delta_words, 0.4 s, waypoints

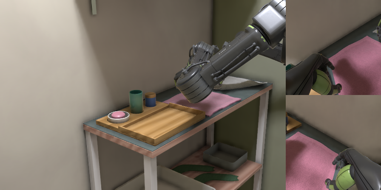R 309 472 1528, -12 98 -13, -72 1 69, 28, tips 15 17 124, 15 77 125, 6 44 74, -10 40 66, -21 39 60. L 175 470 1383, 13 99 11, 71 -2 -70, 28, tips 15 -17 125, 15 -76 126, 6 -43 74, -10 -40 66, -22 -39 60. Base. Camera 544, -1 33 95, 100 4 0

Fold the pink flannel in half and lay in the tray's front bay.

R right 2 down 54 away 7 tipaway 0 open 1t500500500i500500500m500500500r500500500l500500500 L left 5 down 54 away 6 tipaway 0 open 1t500500500i500500500m500500500r500500500l500500500 B500500500
